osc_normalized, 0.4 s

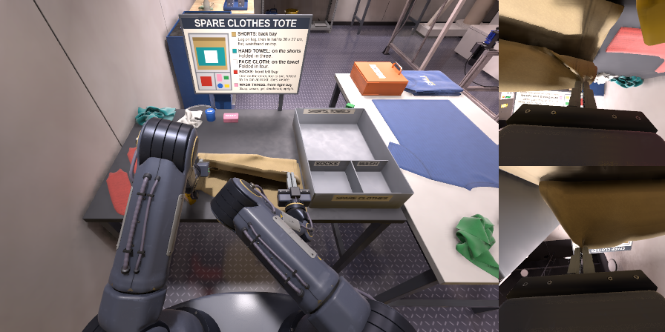R 576 -156 127, 100 0 5, 0 100 0, 3. L 663 206 110, 85 0 -53, 0 100 0, 4. Base. Head 0 49. Camera 52 1 785, 66 0 -75, 0 -100 0

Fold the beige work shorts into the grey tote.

[-0.220, -0.001, -0.213, 0.000, -0.045, 0.002, 0.95, -0.116, -0.002, -0.102, -0.003, 0.125, 0.004, 0.89, 0.000, 0.000, 0.000, 0.000, 0.000]
